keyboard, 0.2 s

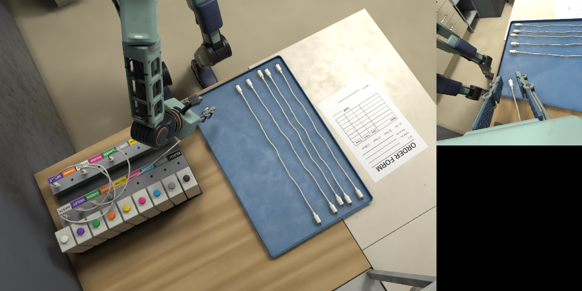R -40 1072 411, 41 76 51, 78 0 -62, 36. Base. Camera 1160, 0 96 26, 100 0 0

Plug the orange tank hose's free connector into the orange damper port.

> d1 f19 s1
